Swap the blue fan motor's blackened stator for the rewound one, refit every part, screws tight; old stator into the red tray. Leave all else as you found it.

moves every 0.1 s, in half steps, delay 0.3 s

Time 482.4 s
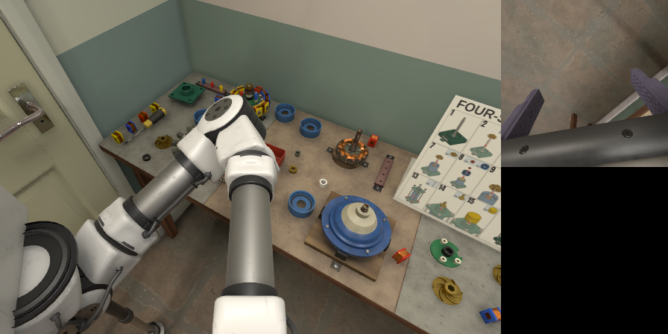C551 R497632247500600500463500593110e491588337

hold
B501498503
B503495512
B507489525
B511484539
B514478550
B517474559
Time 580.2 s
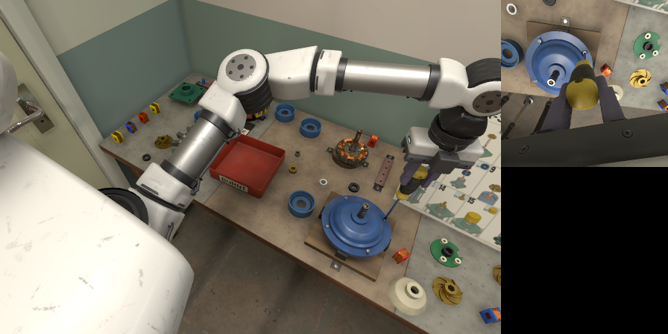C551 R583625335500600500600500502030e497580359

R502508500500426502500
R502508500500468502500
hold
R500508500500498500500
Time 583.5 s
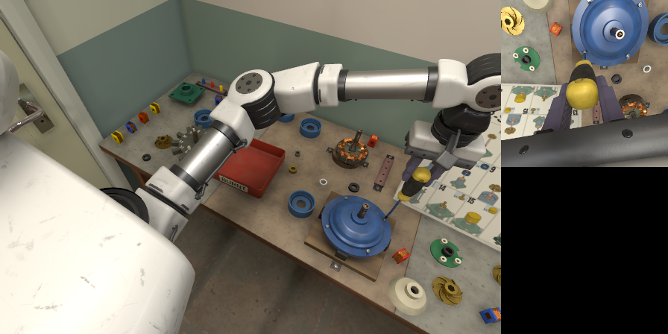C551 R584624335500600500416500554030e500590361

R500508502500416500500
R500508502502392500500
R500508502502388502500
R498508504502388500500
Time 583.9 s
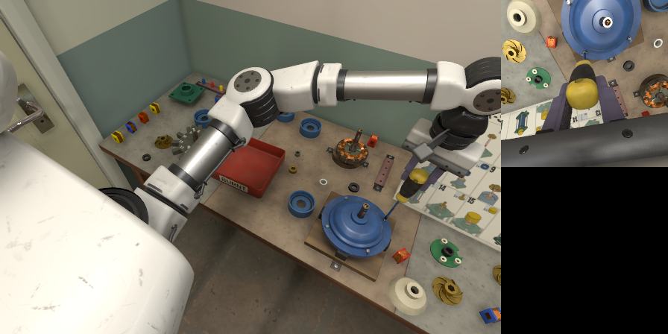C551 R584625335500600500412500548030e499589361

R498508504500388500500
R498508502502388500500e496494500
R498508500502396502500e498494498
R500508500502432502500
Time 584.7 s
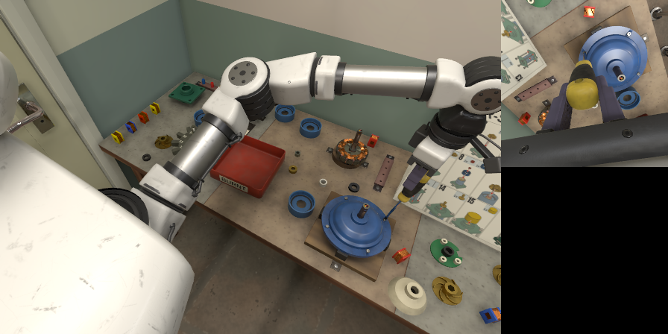C551 R583625335500600500429500430030e498585360

R500502500
R500496500
R498492500
R498490502
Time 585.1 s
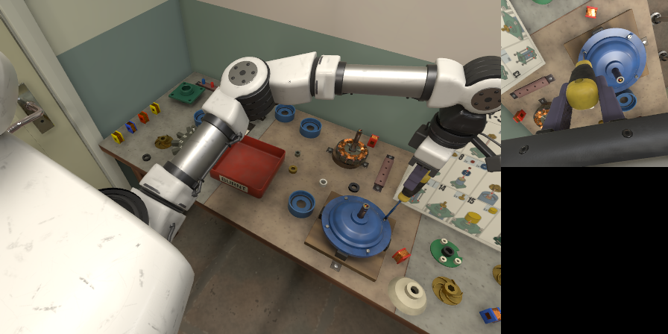C551 R583625336500600500429500429030e498585360

R500492500500508500500
R502494500500544500500
R502498500500584500500
R502500500498604500500
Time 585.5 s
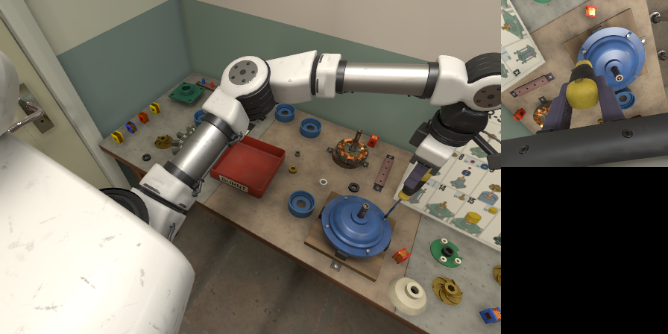C551 R583623336500600500428500431030e498584360

R502500498498608500500
R502500498498610500500
R502500498498610500500
R500500498498610500500
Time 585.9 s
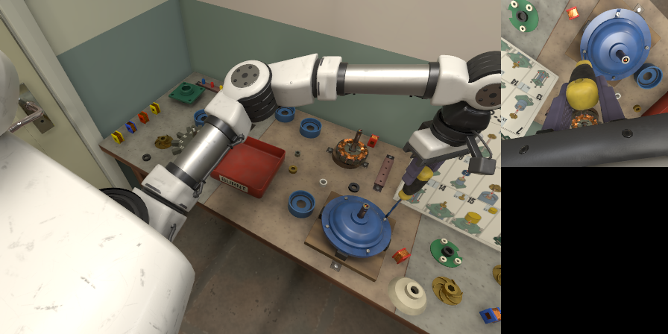C551 R584623336500600500400500500030e499587360

R500502498500602500500
R500504498500566500500
R500506500
R500512500
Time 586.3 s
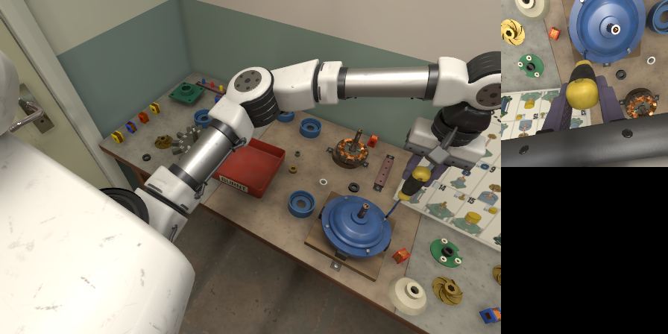C551 R584623335500600500422500562030e500590361

R500516500500500500500
hold
hold
hold
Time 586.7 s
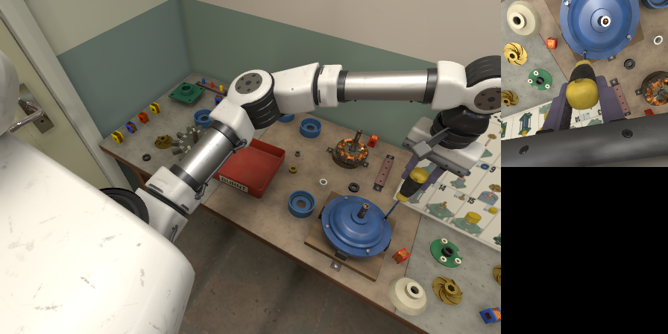C551 R584625335500600500429500571030e500592361

R500508502500452500500
R500508502500406500500
R500508504502382500500
R500508504502380502500
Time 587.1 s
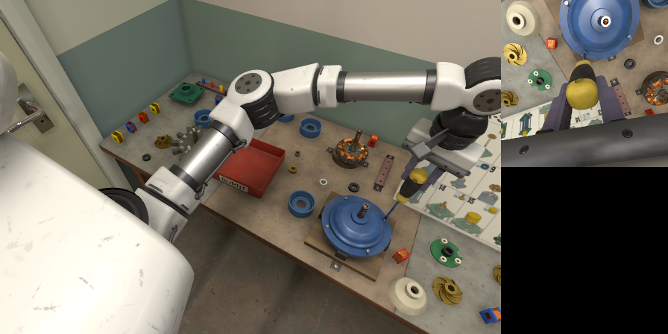C551 R584625335500600500422500563030e500591361

R498508504500380500500
R498508502502380500500
R498508502502380500500
R498508500502380502500
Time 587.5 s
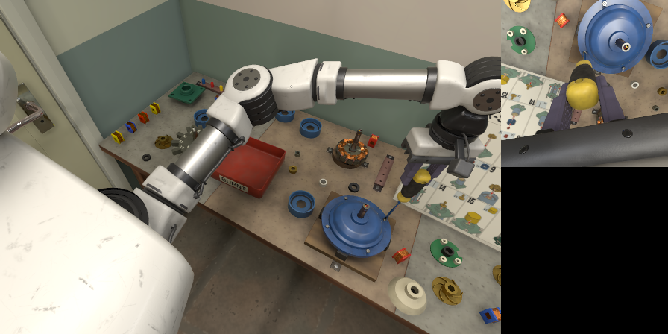C551 R583625336501600500403500474030e499588361

R498508502502378502500
R498508500502378502500
R498506500502380502500
R498506500502380502500
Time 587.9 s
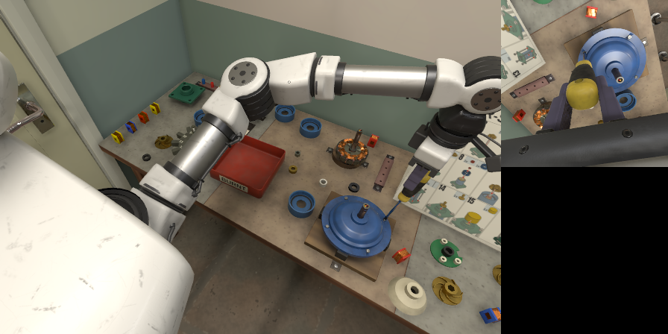C551 R583625335500600500456500410030e497584360

R498506500502380502500e498498500
R498506500502380500500
R500506498502380500500e502506502
R500506498502378502500
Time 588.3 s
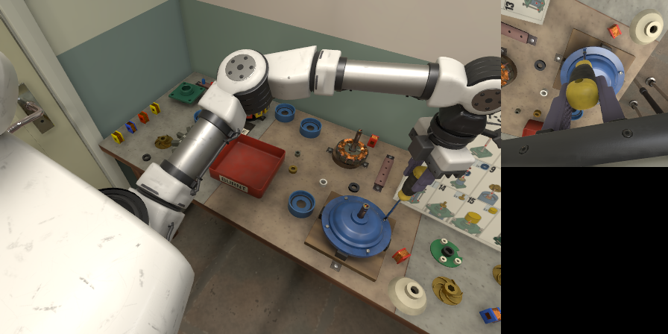C551 R583625335500600500528500404030e496581359

R502506498500380502500e502500498
R500506500500380500500e502510504
R500506500500380500500
R502506500500386502500
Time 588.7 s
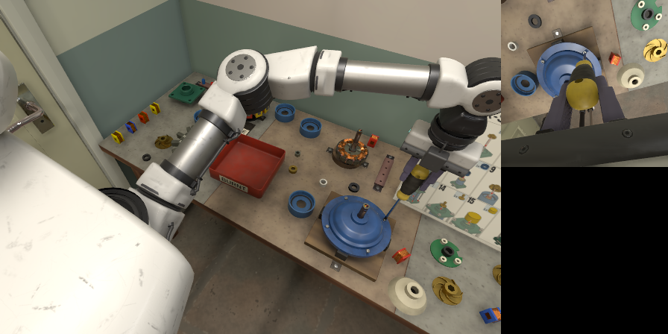C551 R583625335500600500594500467030e497580359

R502506500500426502500
hold
R500506500500494500500
hold
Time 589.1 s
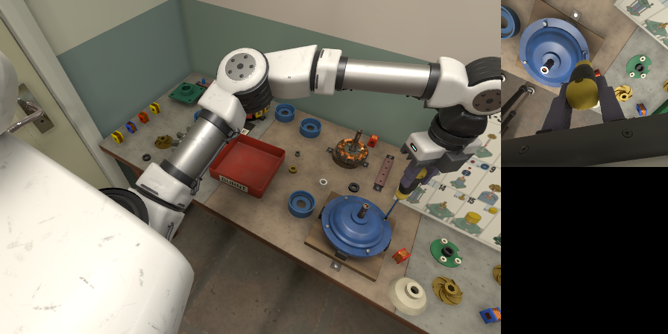C551 R583625335500600500596500528030e496579358

hold
R500500500
R500492500
R500484500
R500480500500506500500
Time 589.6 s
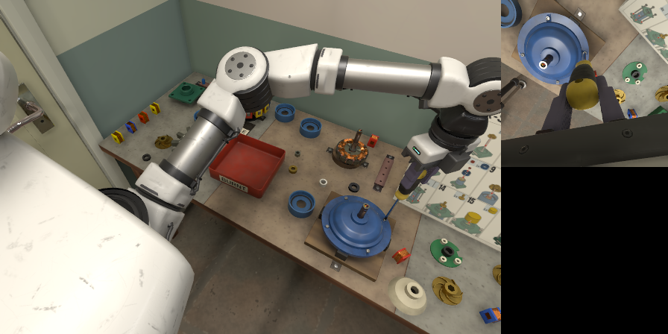C551 R583625335500600500595500530030e496579358

R500484502500546500500
R500490506500588500500
R499496514498610500500
R499498520498614500500
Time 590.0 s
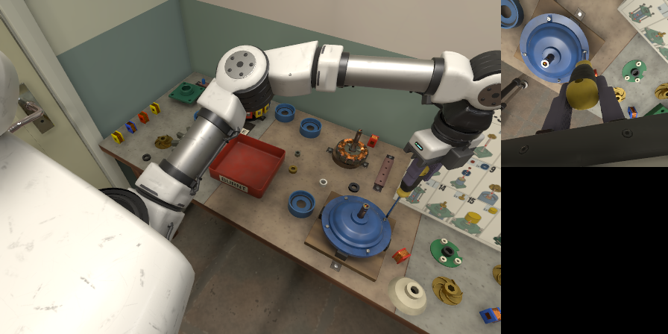C551 R583622335500600500600500509030e497578358

R494500528498614500500
R492500530500614500500
R488500535500614500500
R484500535498616500500
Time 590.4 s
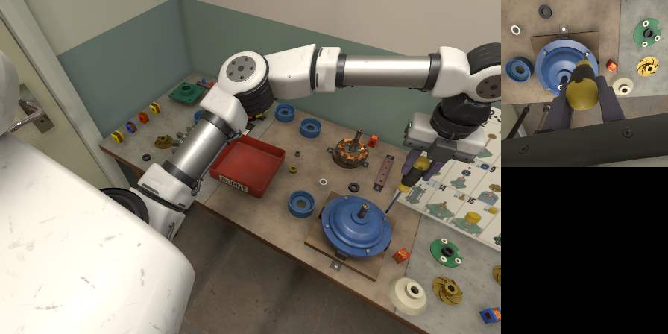C551 R583621339500600500582500442030e497583360

R478502537498616502500
R474500534498616500500
R468500530498614500500e474524526
R464498526498614500500e466510524
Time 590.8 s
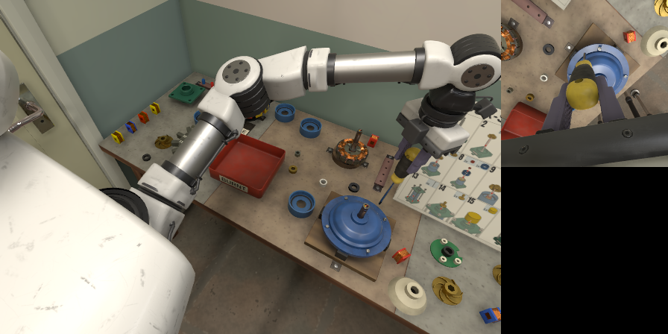C551 R580621346500600500513500401030e494587364

R463500520498616500500e463496520
R463498514498616500500
R463500508498616500500e467498516
R468500506498614500500e467494512
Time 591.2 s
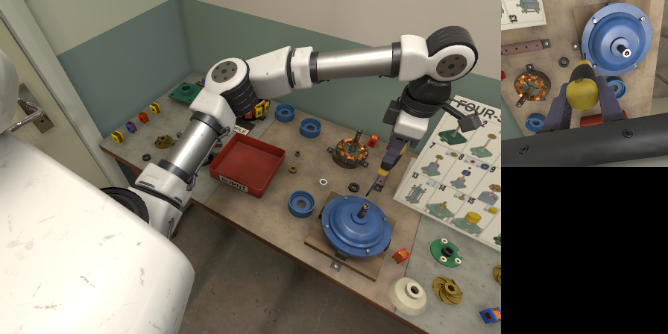C551 R573621352500600500436500423030e487589369

R472500502500614500500
R478498499498616500500e479502509
R484502499498616500500e486496505
R490504497498608500500e492504505
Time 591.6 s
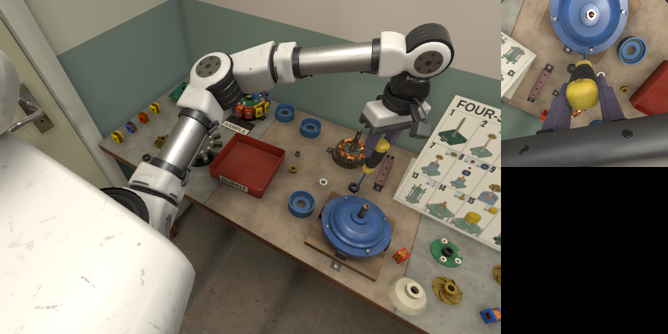C551 R565621353500600500400500505030e481589372

R494504498500570500500
hold
R500500500
hold
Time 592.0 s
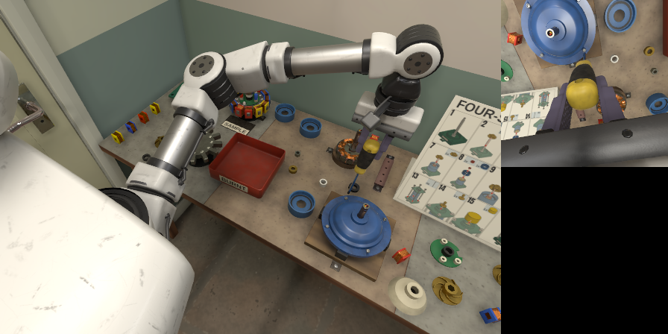C551 R563622353500600500422500562030e479590373

R500502500500500500500
R500506498
R500512494
R500514494
R500514498
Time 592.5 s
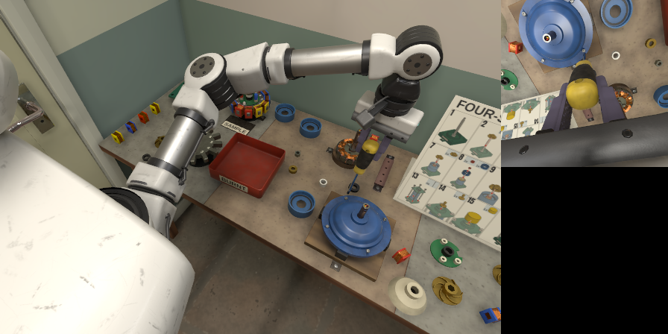C551 R563622353500600500422500562030e479590373

R500514500
R500516502500492500500
R500510502500454500500
R500506502502410500500
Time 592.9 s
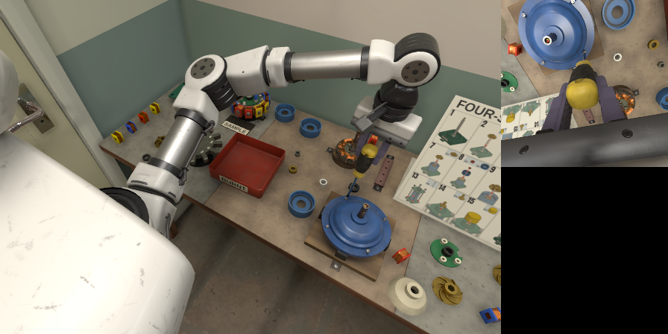C551 R563625352500600500422500562030e478591374

R498506502502384500500
R498506504502380500500
R498506504502380500500
R498506502502378502500
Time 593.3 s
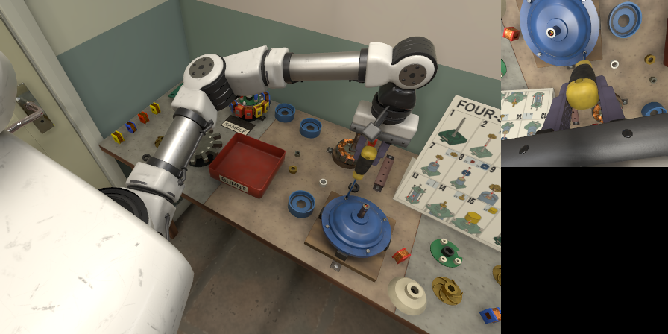C551 R563626352500600500403500525030e477589373

R498506502502378502500
R496506502502380502500
R496506502502380502500e494490498
R496506500502378502500
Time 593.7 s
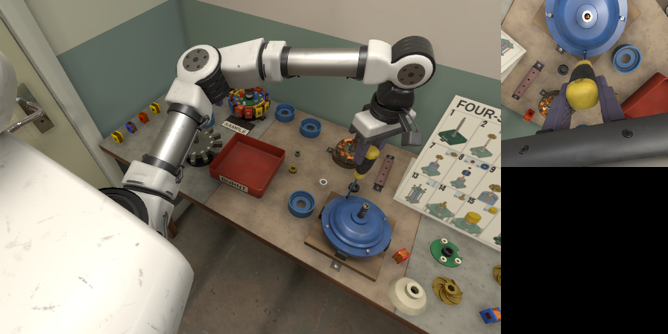C551 R563626352500600500418500443030e475583372

R498506500502378502500e502504500
R498506498502380502500e502502500
R498506498502380502500e504512504
R498506498502378502500
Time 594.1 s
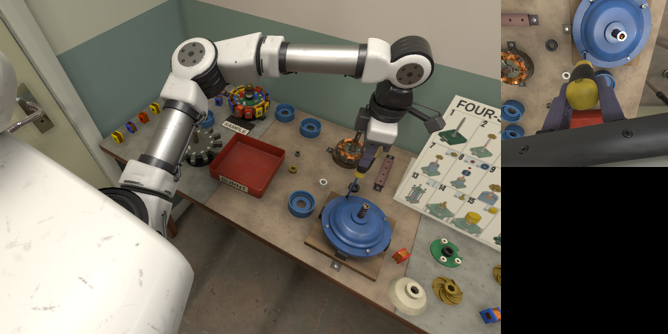C551 R562626352501600499500499400030e474581371

R498506498502378502500e504504500
R500506498502380502500e504502500
R500506498500380502500e504502500
R500506498500378502500e504504500
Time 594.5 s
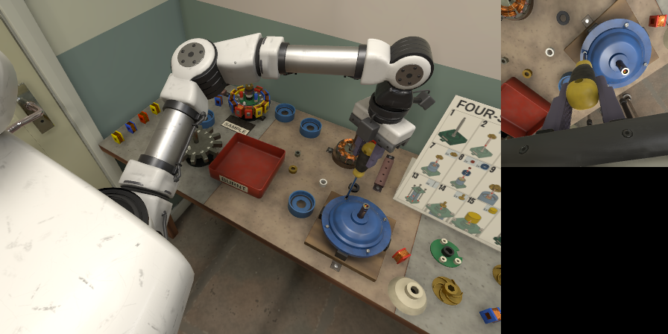C551 R562626352501600500568499427030e474581371

R500506498500378502500
R502506498500380502500e506506500
R502506498500380502500
R502504498500386502500
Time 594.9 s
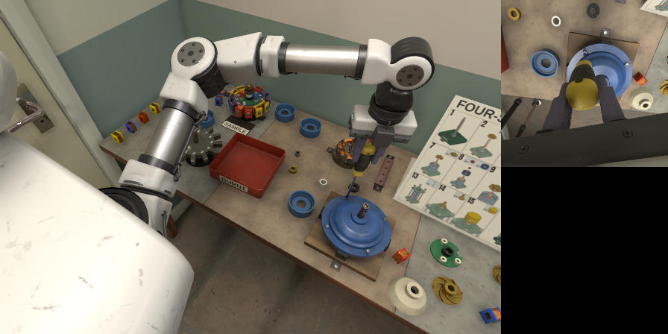C551 R562626351501600500600499503030e474581371

R502504500500426502500
R500504500500470502500
hold
hold
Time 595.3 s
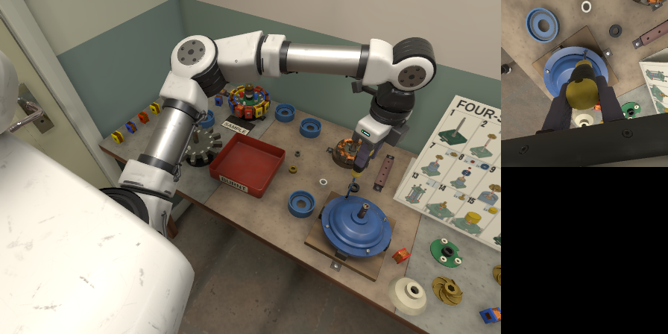C551 R563626351500600500564500576030e474578370

R500498500
R502492500500508502500
R500492498500548500500e508516507
R498494498498592500500
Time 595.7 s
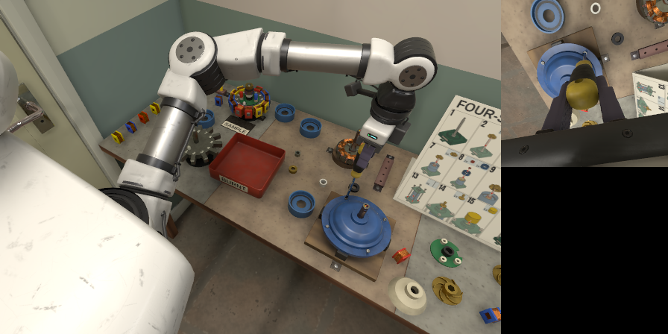C551 R563626351500600500562500578030e474578369

R498498500498614500500
R498500502498618500500
R498500502500618500500
R498500502500620500500
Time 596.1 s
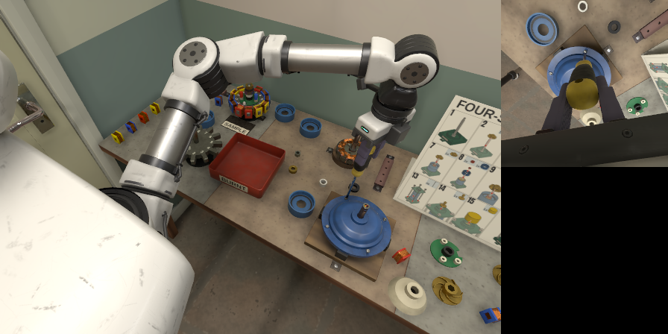C551 R563625351500600500597500525030e475582371

R498500500498620500500
R500500500498620500500
R500500502498618500500e502510502
R500500502498618500500
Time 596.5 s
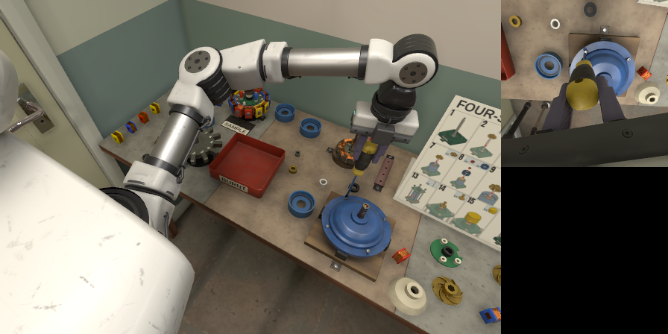C551 R562625351500600500588500452030e477588373

R500500502498620500500e502508502
R502500502498620500500e496496500
R502500502498620500500
R502500502498620500500e500502500
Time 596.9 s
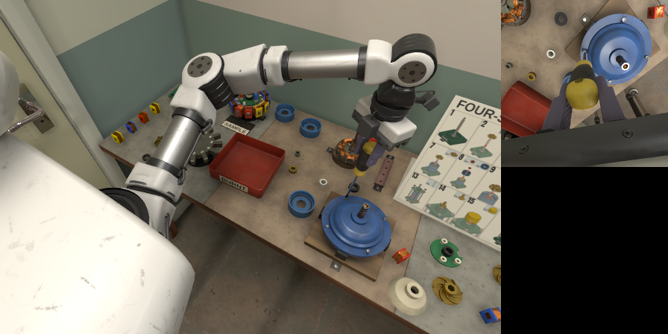C551 R562625352500600500511500401030e477590374

R502500502498620500500e498494498
R502500502498620500500
R502498500498620498500e502502500
R502500498498620500500e500494498
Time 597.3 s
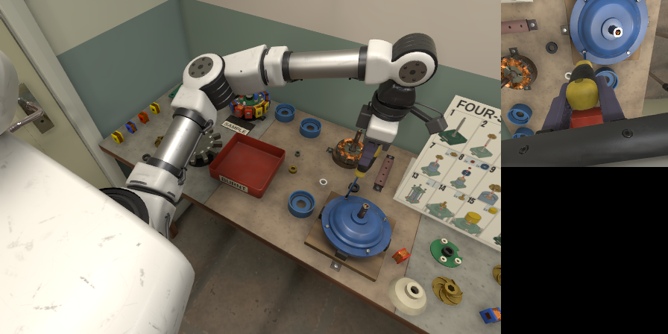C551 R562625352499600500440499420030e477589373

R502500498500618500500
R502500498498618500500e504498498
R502500500498620500500e502496498
R500502500498612500500
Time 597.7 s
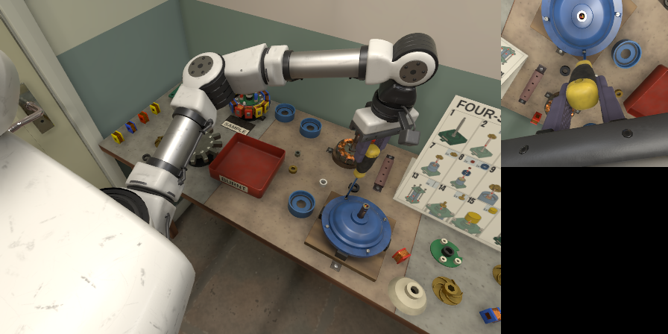C551 R563625352500600500400500503030e478590373

R500508498500572500500
R500516498500520500500
R500512502500458500500
R500508504502410500500
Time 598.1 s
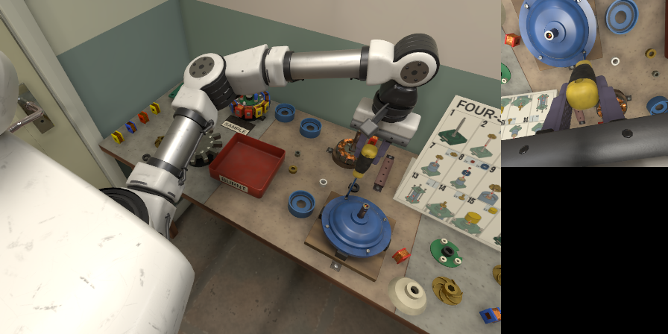C551 R563625352500600500420500560030e478591373

R500508504502384500500
R498508502502378500500
R498508502502378500500
R498508502502378502500e494484496
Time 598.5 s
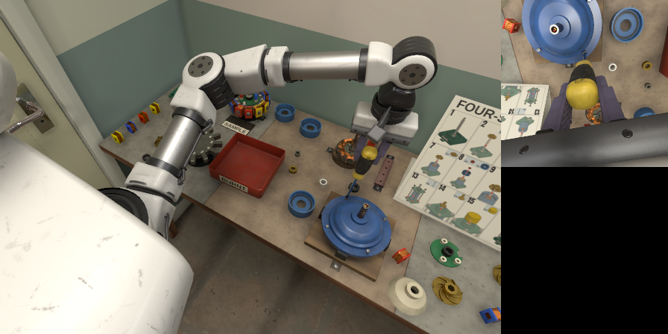C551 R563626352500600500401500515030e477588373

R498508502502378502500
R496508502502378502500
R496508500502378502500e492480493
R496508500502378502500e498498500
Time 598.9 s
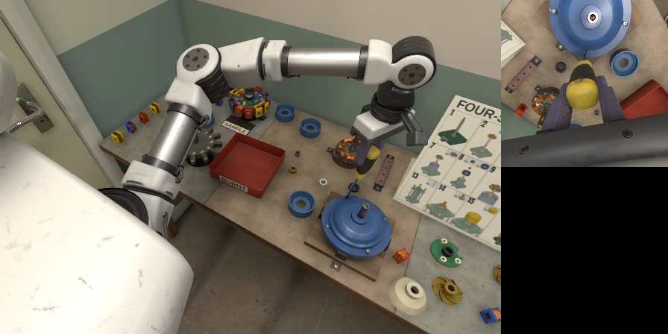C551 R563626352500600500432500427030e476584372

R498506500502378502500e500496498
R498508500500378502500e502504502
R498506498500378502500e500496498
R498508498502378502500e502506502
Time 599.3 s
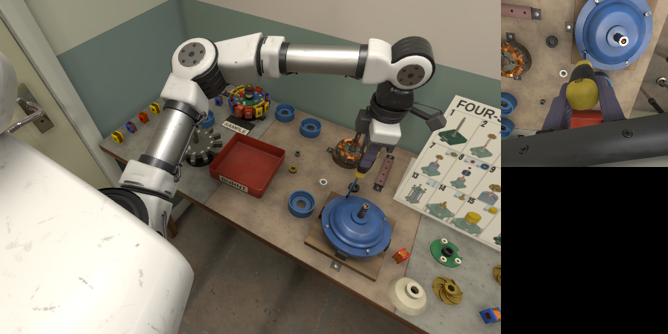C551 R562626352501600500500500400030e474581371

R500506498500378502500e502500498
R500506498500378502500e504504500
R500508498500378502500e504502500
R502508496500378502500e504502500
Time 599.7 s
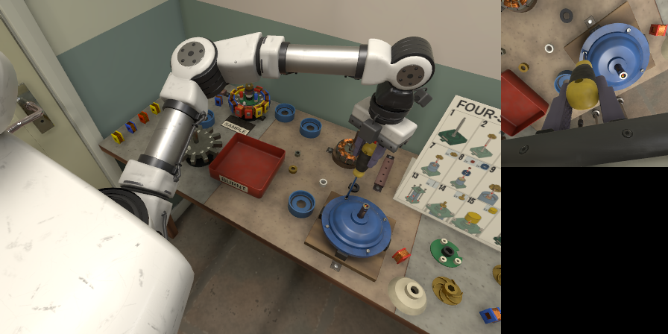C551 R562626352500600500582500443030e474581371

R502508498500378502500e504504500
R502508498500378502500e504508502
R502506500500378500500e500496498
R502506500500386500500
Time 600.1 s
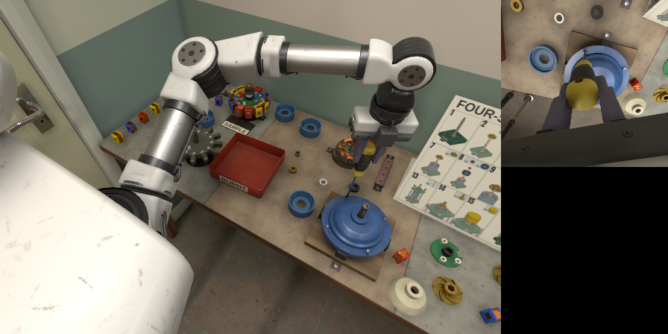C551 R562626351500600501597500524030e475581371

R502506500500426500500
R502506500500470500500
hold
hold
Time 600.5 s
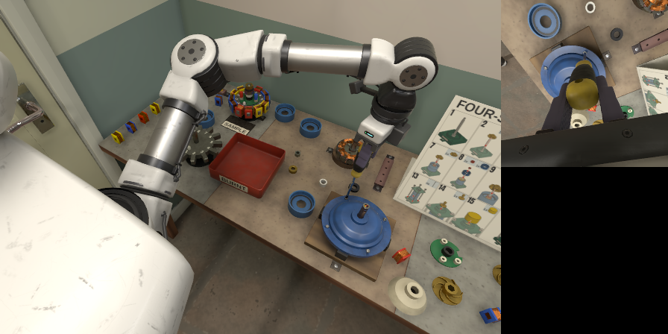C551 R563626351500600500563500577030e475578370

R500500500
R498494500500506500500
R498490500498546500500
R496492500498590500500
R498498500498614500500
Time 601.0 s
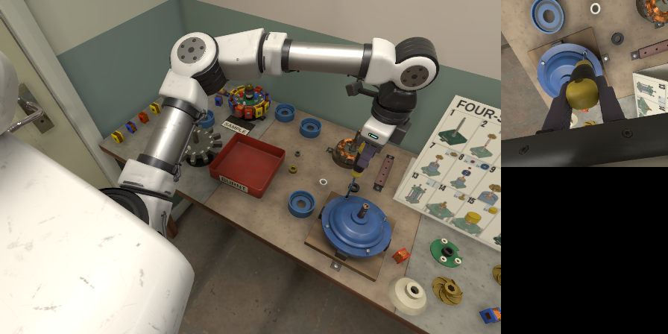C551 R563625351500600500566500575030e475578369

R498500502500618500500
R498500500498620500500e509536513
R498500502498620500500
R500502502498620500500
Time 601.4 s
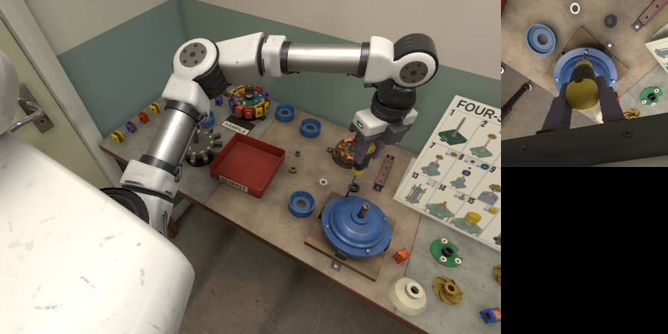C551 R562624351500600500600500504030e475583371

R500500502500618500500
R500500502498620500500e502508502
R500500502498620500500
R500500504498620500500
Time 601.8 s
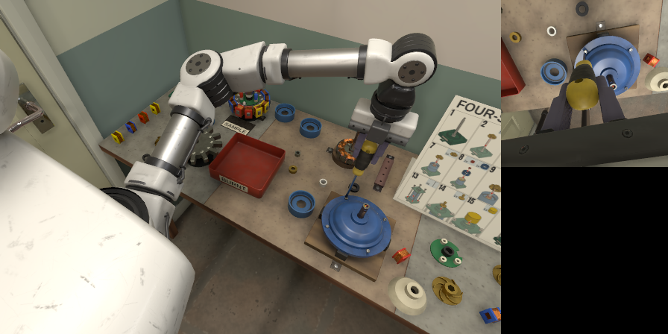C551 R562624352499600500576500435030e477589373

R502500502498620498500e498498500
R504500502498620500500e496492498
R502498500498618500500
R502500500498618500500e500496498
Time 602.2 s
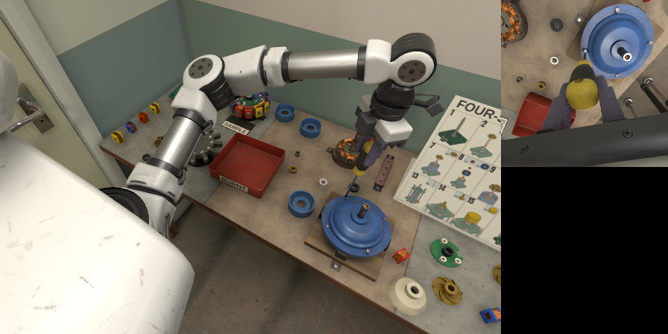C551 R562625352500600500490500401030e477591374

R502502500498620500500
R502498500498620500500e502502500
R504500498498620500500e500494498
R502500500498620500500
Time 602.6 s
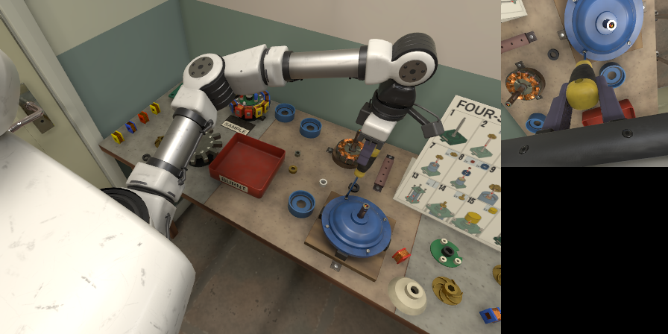C551 R562624352500600500425500434030e478590373

R500500498500620500500e502504500
R502500498498620498500e500494498
R502502498498612500500
R500508500500572500500
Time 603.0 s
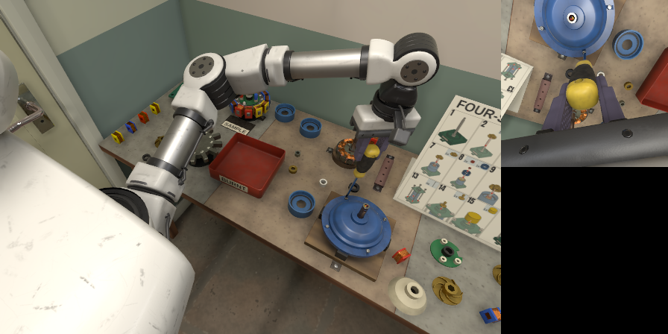C551 R563625352500600500403500524030e478590373

R500514498500520500500
R500512500500456500500
R500508502502408500500
R498508504502384500500
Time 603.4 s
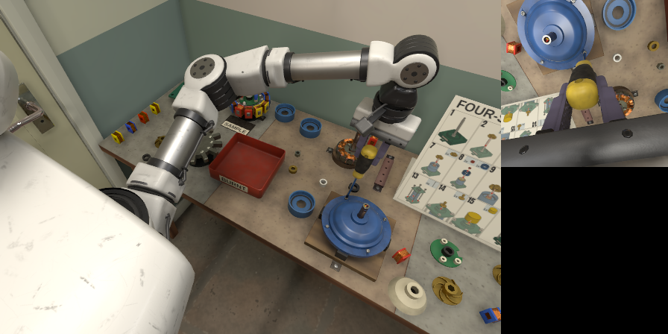C551 R563626352500600500419500558030e478591373

R498508504502380500500
R498508504502378500500e492484497
R498508502502378502500
R498508502502378502500
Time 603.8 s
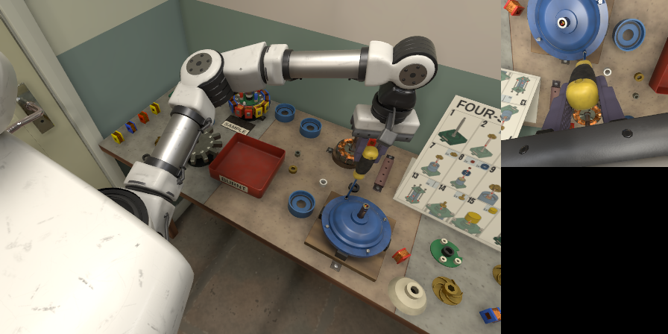C551 R563626352500600500400500493030e476587373

R496508502502378500500
R496508502502378500500e494490498
R498508500502378502500e498496498
R498508500502378502500e502500498
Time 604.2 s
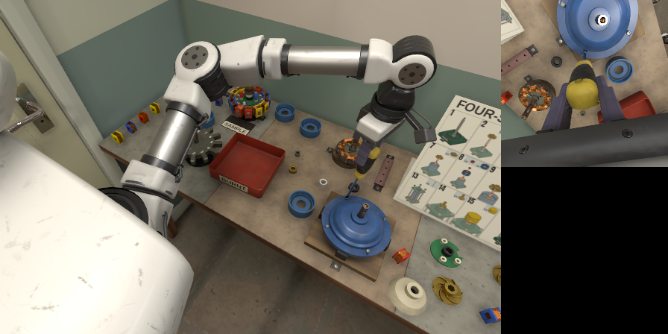C551 R562626352501600500449500414030e475582371

R498508500502378502500e500502500
R498508500502378502500e498498500
R498508500502378502500e502504502
R498508498502378502500e500496498
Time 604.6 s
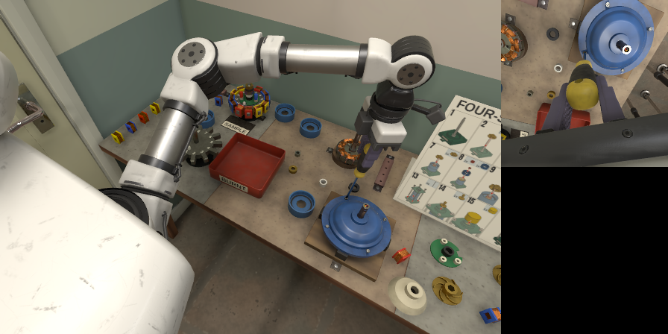C551 R562626352501600500521500402030e474581371

R498508498502378502500e504508502
R500508498502378502500e502500500
R500508498500378502500e504498498
R502508498500378502500e504498498
